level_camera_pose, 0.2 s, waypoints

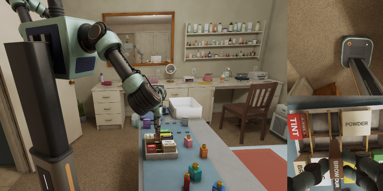R 71 473 831, -1 100 -1, -3 1 100, 13, tips 0 -14 145, 12 15 146, -12 16 146. L -529 91 1219, 0 100 0, 89 0 -46, 126, tips 0 75 145, 12 -74 147, -12 -74 147. Base. Camera 633, -1 30 95, 100 3 0
R518618458499600499497501600013t500500500i500500500m500500500 L368523555500600500589500454126t500500500i500500500m500500500 B500500500

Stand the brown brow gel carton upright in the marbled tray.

R518623458500600500497500600000t500507497i500494498m500495498
